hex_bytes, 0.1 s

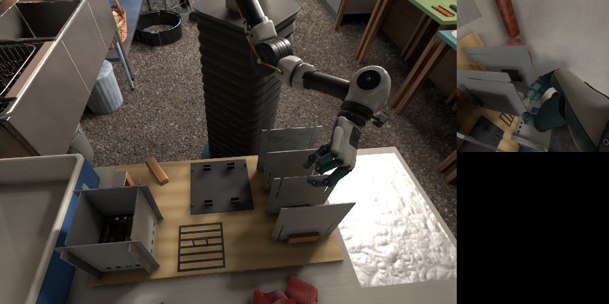R 195 490 332, -67 74 -6, 9 0 -100, 29, tips 15 25 124, 24 69 126, 6 69 125, -10 40 66, -22 39 60. Base. Camera 710, 0 78 63, 100 0 0

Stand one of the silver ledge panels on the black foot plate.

8507F68457EF807813BFE7F37DF80D800800800800800800800800800800800800800800800
